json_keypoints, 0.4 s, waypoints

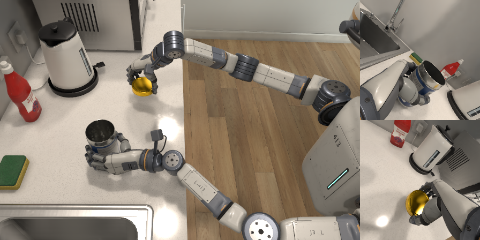R 620 -315 85, 1 1 -100, 87 -49 0, 77, tips 15 2 124, 21 94 125, 4 94 125, -12 89 122, -28 90 109. L 720 -85 79, 63 -75 -21, -77 -64 -1, 71, tips 14 -4 124, 21 -89 125, 4 -90 125, -13 -90 121, -28 -87 109. Camera 531 353 725, -4 -63 -78, -100 1 4
{"right": {"points": [619.5, -316.0, 205.0, 578.2, -291.0, 84.8, 662.7, -339.2, 85.2], "thumb": [14.9, 1.9, 124.4], "index": [21.2, 94.0, 125.4], "middle": [3.9, 94.4, 124.9], "ring": [-12.3, 88.5, 121.7], "little": [-27.9, 90.4, 108.8]}, "left": {"points": [644.2, 4.5, 104.2, 684.8, -114.6, 78.9, 754.6, -56.1, 79.4], "thumb": [14.2, -3.5, 124.3], "index": [21.0, -88.8, 125.2], "middle": [3.8, -90.5, 125.4], "ring": [-12.8, -89.7, 121.5], "little": [-27.9, -87.0, 109.2]}}

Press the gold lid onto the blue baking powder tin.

{"right": {"points": [616.2, -239.7, 267.8, 581.3, -218.6, 147.6, 653.1, -259.4, 148.0], "thumb": [14.9, 39.9, 119.5], "index": [20.2, 72.9, 125.6], "middle": [4.7, 81.7, 124.0], "ring": [-11.5, 84.2, 121.7], "little": [-27.9, 90.8, 108.7]}, "left": {"points": [589.3, -1.0, 105.2, 635.0, -115.6, 80.3, 693.7, -67.0, 80.8], "thumb": [16.1, -19.5, 124.3], "index": [21.1, -81.8, 125.3], "middle": [4.5, -86.6, 125.3], "ring": [-12.4, -86.7, 121.5]}}
